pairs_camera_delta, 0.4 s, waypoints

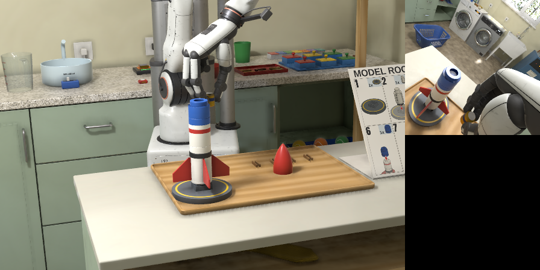R 17 -100 1701, 4 96 27, -91 14 -39, 14, tips 21 46 176, 34 83 178, 9 79 178, -15 61 80, -31 60 72. Base. Camera 602, -3 -96 -28

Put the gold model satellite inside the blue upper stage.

position x=-20 y=-29 z=-83 rotation rx=-1.2 ry=+0.0 rz=+0.2 grip=-14 thumb thumb_x=+1 thumb_y=+9 thumb_z=-2 index index_x=-1 index_y=-7 index_z=-2 middle middle_x=+0 middle_y=-3 middle_z=-1 ring ring_x=+0 ring_y=+0 ring_z=+0 little little_x=+1 little_y=+0 little_z=+0 | base forward=+0 left=+0 turn_left=+0.0
